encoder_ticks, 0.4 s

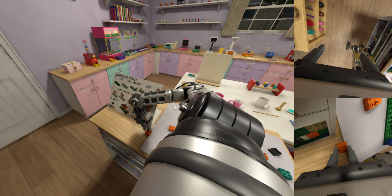R joints 19 69 -40 99 -105 94 114, 290 -402 41, -36 1 -93, -93 4 36, 29. L joints -5 114 19 107 117 -95 23, 351 395 377, 0 0 -100, 0 -100 0, 110. Torso joints 432. Base. Head -58 36. Camera 86 -74 561, 43 -69 -59, -85 -53 0
2261,2834,1596,3178,855,3118,3349,29,1990,3351,2262,3261,3381,971,2309,110,432,0,0,2048,1387,2457

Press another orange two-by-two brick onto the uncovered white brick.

2254,2831,1592,3174,849,3105,3348,29,1990,3351,2262,3261,3382,971,2309,110,432,0,0,2048,1388,2457
